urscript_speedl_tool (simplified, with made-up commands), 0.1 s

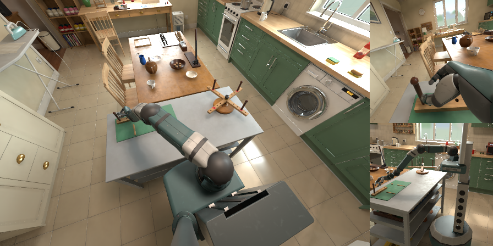R -519 798 598, -79 61 -4, -5 0 100, 18, tips 15 24 124, 15 70 125, 6 43 74. Base. Head -22 57. Camera 907, 0 84 54, 100 0 0

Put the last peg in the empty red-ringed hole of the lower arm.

speedl(in_tool([0.000, 0.000, 0.000, 0.00, 0.00, 0.00]), a=5)
rq_move(208)
set_thumb([0.000, 0.000, 0.000])
set_index([0.000, 0.000, 0.000])
set_middle([0.000, 0.000, 0.000])
set_base([0.000, 0.000, 0.00])
set_head([0.00, 0.00])
